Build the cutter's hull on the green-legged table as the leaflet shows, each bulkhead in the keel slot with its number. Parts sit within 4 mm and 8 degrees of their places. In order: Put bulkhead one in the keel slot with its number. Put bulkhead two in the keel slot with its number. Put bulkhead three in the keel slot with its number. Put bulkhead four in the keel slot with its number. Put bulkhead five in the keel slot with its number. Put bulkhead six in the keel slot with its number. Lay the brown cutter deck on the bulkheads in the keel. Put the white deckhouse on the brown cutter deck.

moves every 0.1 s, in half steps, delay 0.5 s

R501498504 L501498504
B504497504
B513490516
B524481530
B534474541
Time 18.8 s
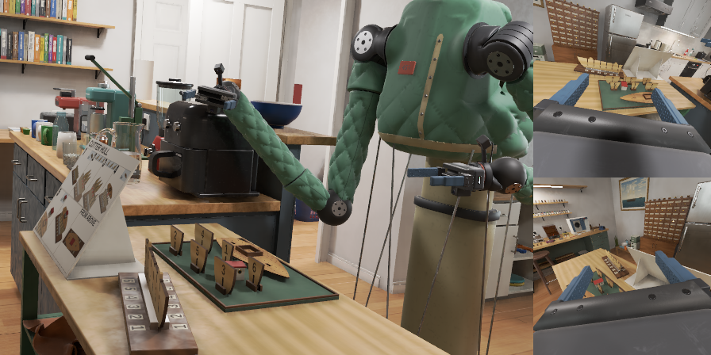C509 R460524689479507403403485520110e565603748 L592553602402507481481501598110e751578676

L488498501 B538471546
B538472546
B533475540
B523482528
B511492513
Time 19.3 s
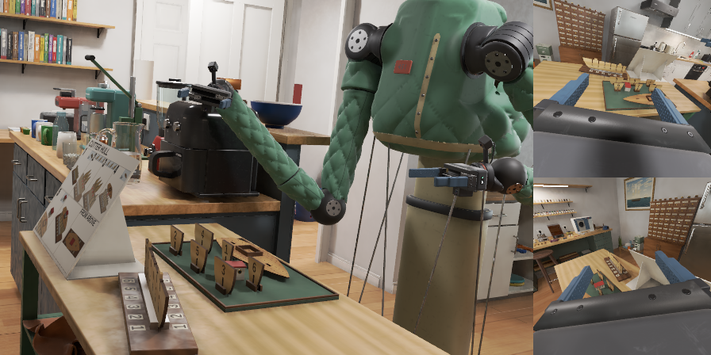C509 R454524675486507401402485513110e553603742 L592553599404507473473501596110e743579685

hold
hold
hold
hold
hold
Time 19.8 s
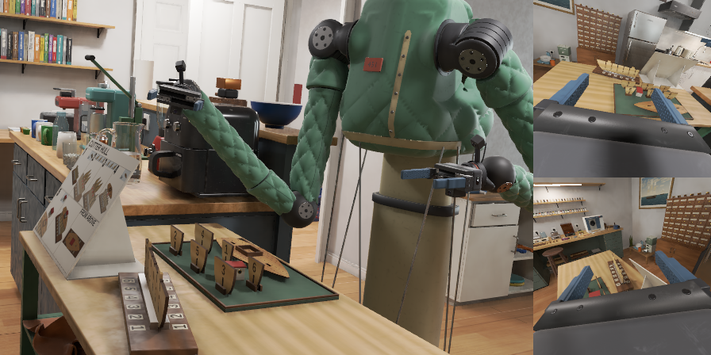C509 R443525652498507400401485501110e537603730 L590553592408508462462501593110e733577697

hold
hold
hold
hold
hold
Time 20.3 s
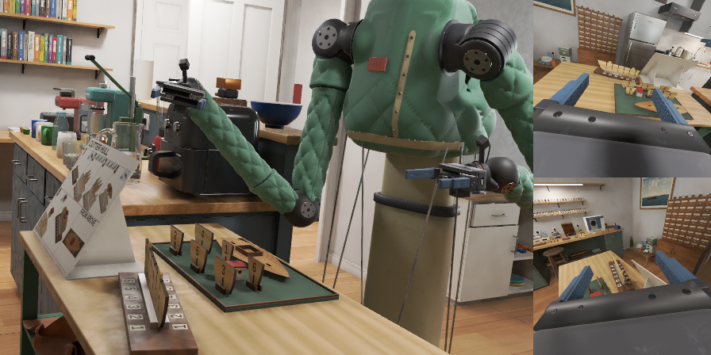C509 R444524652498507400401485501110e536603730 L591553592408507462462501593110e731578696

hold
hold
hold
hold
hold
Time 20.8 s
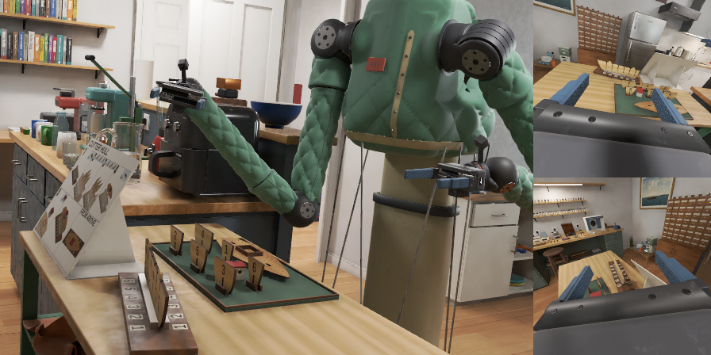C509 R445524652498507400401485501110e536603730 L591553592408507462462501593110e732578696

L489500507501506498460
L471504509502512493460
L449510512504518489460
L434514516503524487460
L423518521502530483460
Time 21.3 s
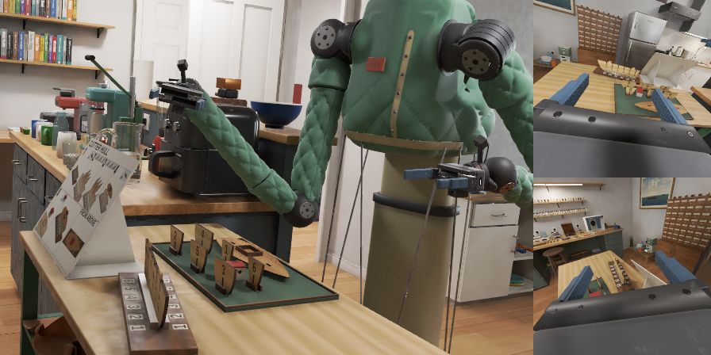C509 R444524652498507400401485501110e536603730 L591553592408507462462501593110e732578696

L417518524504534481477
L419520523504534481500
L417520524501534479500
L417520524499534480500
L419520523499534480500
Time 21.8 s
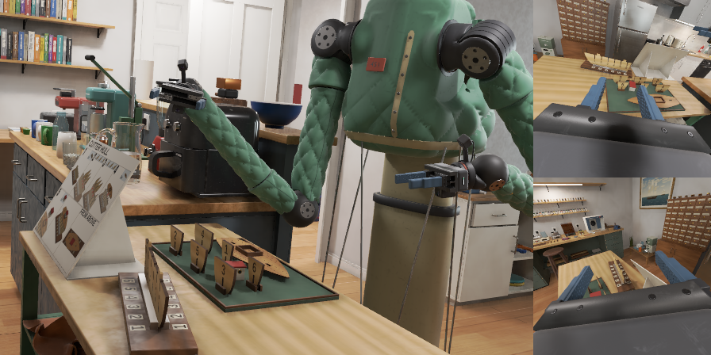C509 R444524652498507400401485501110e536603730 L577557595404517480479501598035e728581677

L419520523497536480500
L419522522497536480500
L421522521495534481500
L421522521493534481500
L421522523493534481500
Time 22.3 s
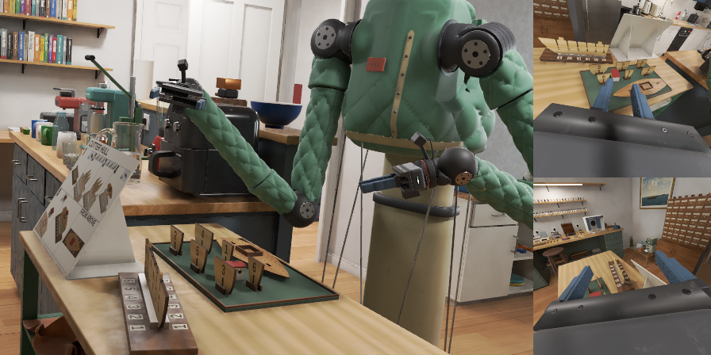C509 R444524652498507400401485501110e536603730 L555563600406534508509501600032e716583645

L421522521493534481500
L422522519492534483500
L422524519490534484500
L422526519488534484500
L424526518486532485500
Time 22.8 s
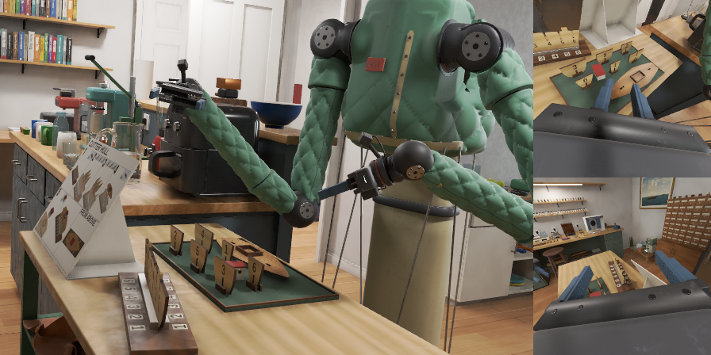C509 R444524652498507400401485501110e536603730 L534570605421550534540500592032e692583619

L424528516486532485500
L424528516486534485500
L427530513485532487500
L427532513485532489500
L439536511487526491500
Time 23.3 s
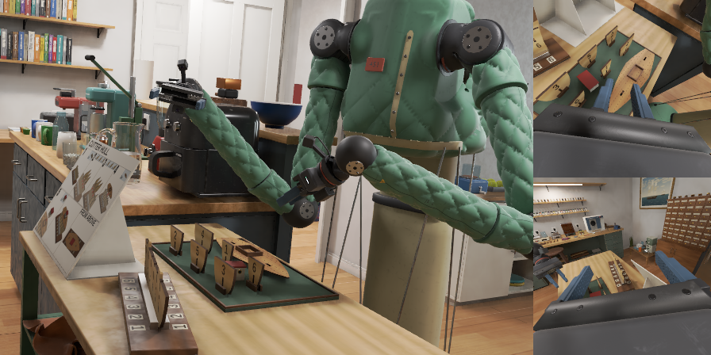C509 R444524652498507400401485501110e537603730 L514577609442564550565500576032e664581603

L451536510488522493500
L471532507491514496500
L486524503496506499500
L499514502
hold
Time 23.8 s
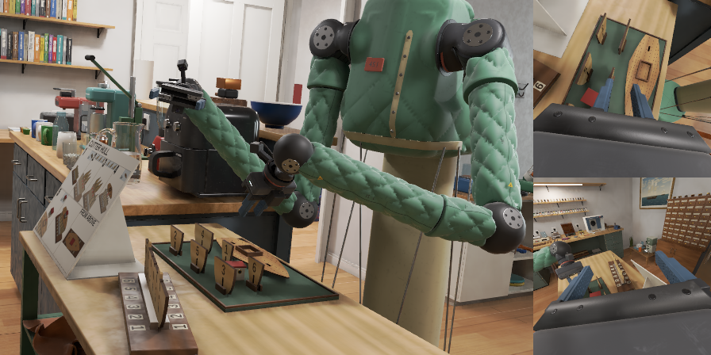C509 R444524652498507400401485501110e537603731 L494587612465576555584500554032e635575596

L502498500
hold
hold
hold
L502496501
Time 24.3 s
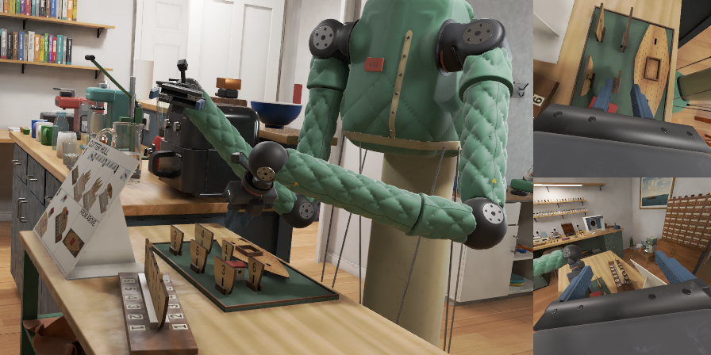C509 R444524652498507400401485501110e537603731 L490592612470579554588500548032e629575596

L503494503
hold
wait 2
L502500501
hold
L502500500
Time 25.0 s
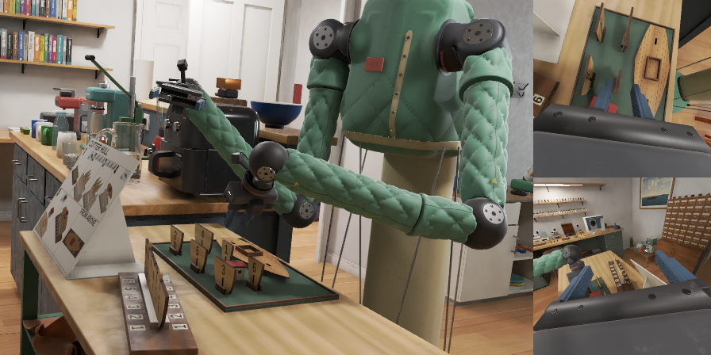C509 R444524652498507400401485501110e537603731 L490592612470579554588500548032e630575596

hold
L500498502
hold
hold
hold
L502508501
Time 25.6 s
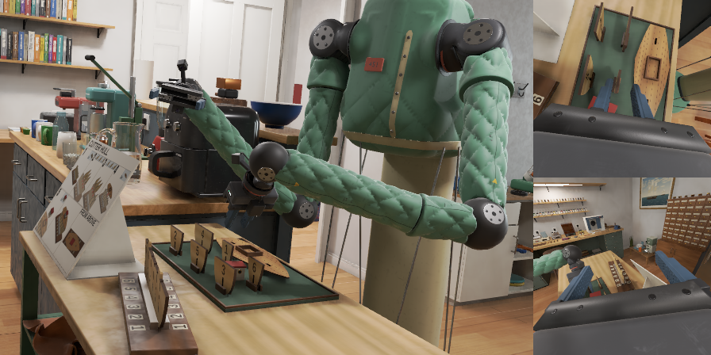C509 R444524652498507400401485501110e537603731 L490593612470579554588500548032e630575596

L500520500
L498536500
L498546500
L498552500
L498546500
L499534502
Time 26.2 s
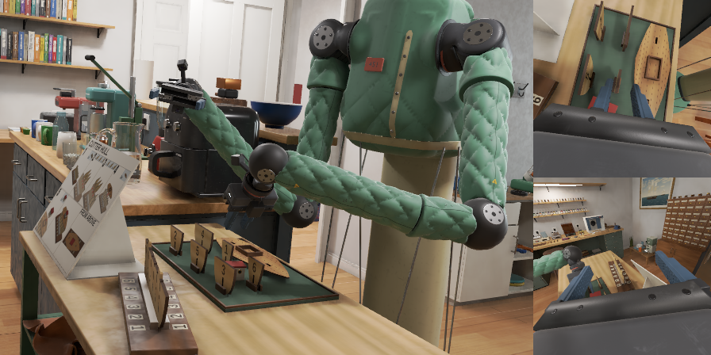C509 R444524652498507400401485501110e537603731 L490595612470579554588500548032e630575597

L500522502
L500510502
hold
hold
L502496501500500500468
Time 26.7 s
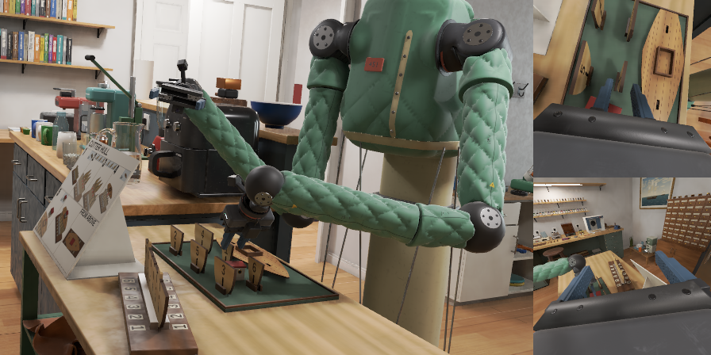C509 R444524652498507400401485501110e537603731 L489607612470579554588500548032e630578600

hold
hold
hold
hold
hold
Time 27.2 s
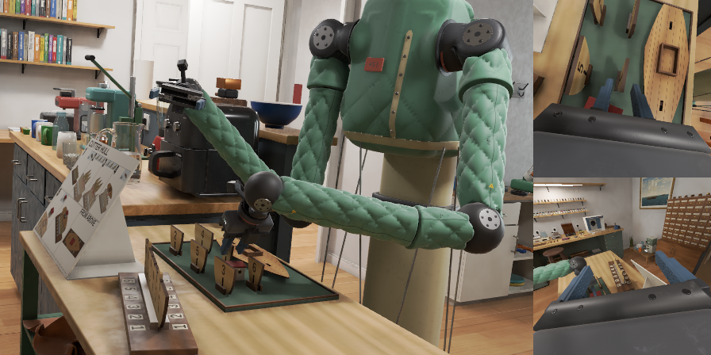C509 R444524652498507400401485501110e537603731 L489609612470579554588500548026e630578600

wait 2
L502484500
L502468500
L500446502
L501432504
L500430502
L502438500
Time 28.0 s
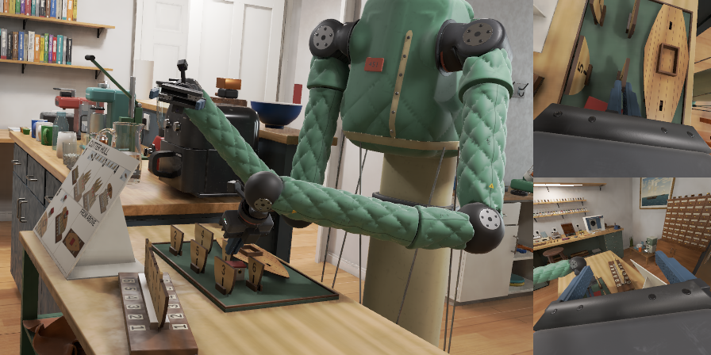C509 R444524652498507400401485501110e537603731 L489609612470579554588500548005e630578600

L502452500
L502468501
L503482503
hold
hold
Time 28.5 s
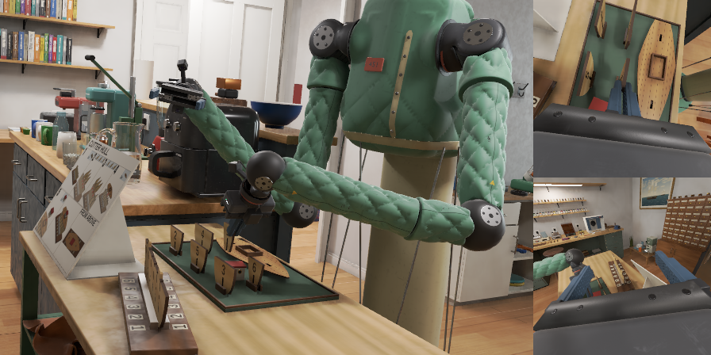C509 R444524652498507400401485501110e537603731 L489594612470579554588500548005e628575597

L500498500
L500496498
L497488488500496500500
L494478475500488500500
L490464451500480500500
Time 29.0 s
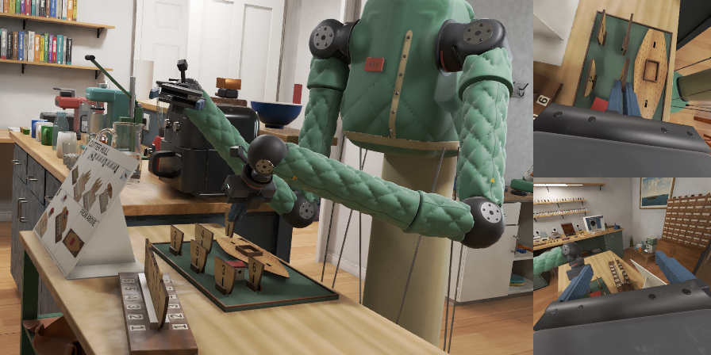C509 R444524652498507400401485501110e537603731 L489589612470579554588500548005e628574596

L486454431500472500500
L482450416500466500500
L479458414500464500500e491478478
L478462409498462500500
L480470408498462500500
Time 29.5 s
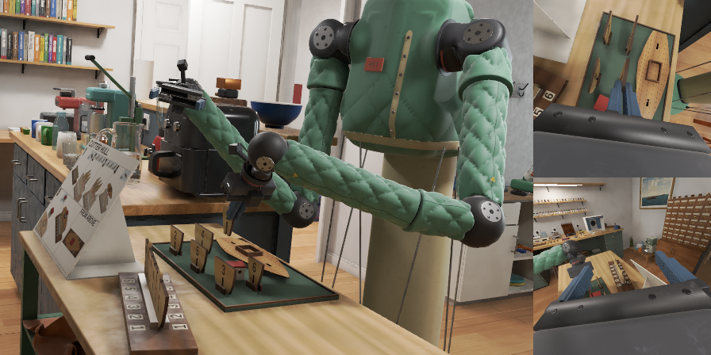C509 R444524652498507400401485501110e537603731 L487585607466579552584500555005e627573594

L480480408500462502500
L479488411500464502500
L478492409498464500500
L480494408498462500500
L482496408498460500500
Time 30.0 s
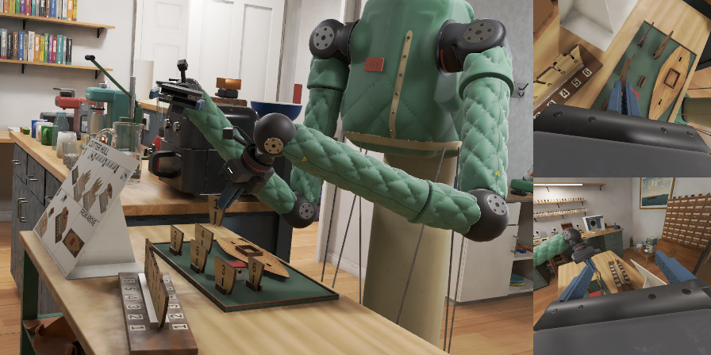C509 R444524652498507400401485501110e537603731 L482575583452579538562499579005e627568589

L482500408500462500500e475484492
L482498408498462500500
L482498408498462500500
L480498410498462500500
L482500408498462500500
